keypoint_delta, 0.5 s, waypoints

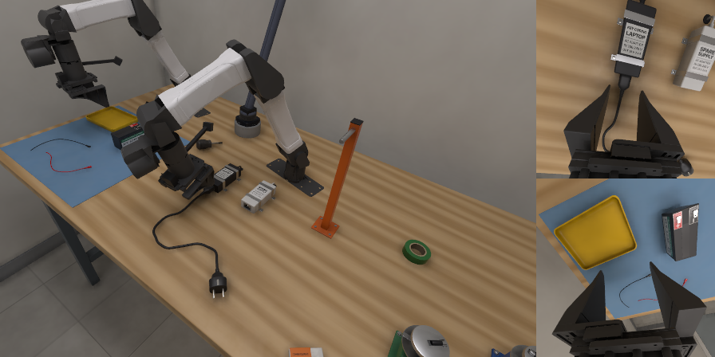R -526 468 929, 5 100 3, 73 -2 -68, 75. L -133 526 622, 19 95 25, 84 -2 -55, 48. Camera 1388, 5 64 77, 100 -8 0

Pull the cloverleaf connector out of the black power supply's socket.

L499510501500497509509496504
